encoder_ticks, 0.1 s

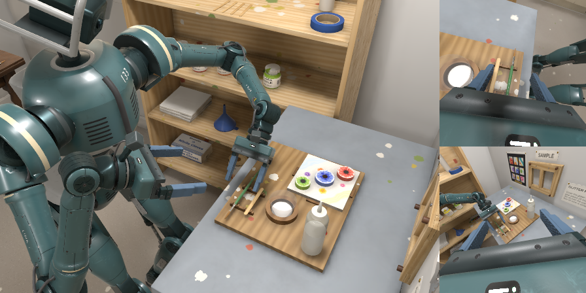R joints 39 23 -7 139 -113 91 5, 397 -78 1170, 51 77 -38, 84 -54 3, 110. L joints 44 63 -58 112 -76 58 -57, 396 156 910, 1 -71 -71, -100 -2 0, 78. Torso joints 409. Base. Camera 753 -504 1726, -40 62 -67, 85 52 -3
2487,2310,1963,3632,767,3079,2108,110,2546,2764,1385,3323,1188,2707,1402,78,409,0,0,2048

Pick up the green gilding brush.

2487,2311,1963,3632,767,3079,2108,110,2543,2763,1384,3321,1187,2705,1399,78,409,0,0,2048
